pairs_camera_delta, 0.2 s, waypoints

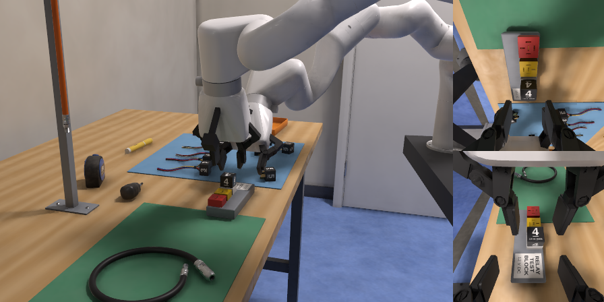R 32 30 1066, -25 82 -52, -95 -10 30, 82. L 3 8 1004, 7 86 50, -95 -10 30, 48. Camera 415, 0 -95 -30

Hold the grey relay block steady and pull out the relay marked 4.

R: position x=-2 y=+9 z=-4 rotation rx=+0.0 ry=+0.1 rz=+0.0 | L: position x=+0 y=+8 z=+2
